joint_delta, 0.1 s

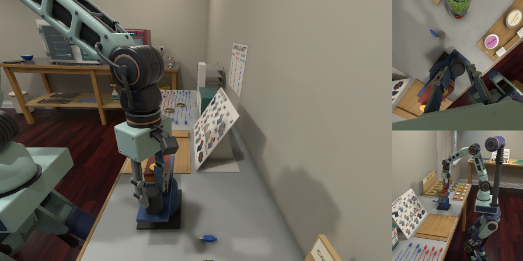R joints -14 14 -30 111 8 57 16, 441 -85 184, 0 0 -100, -57 -82 0, 44. Torso joints 338. Base. Camera 520 -401 514, 6 88 -47, 100 -5 3

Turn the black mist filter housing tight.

R501501502500500499493487 B500500500
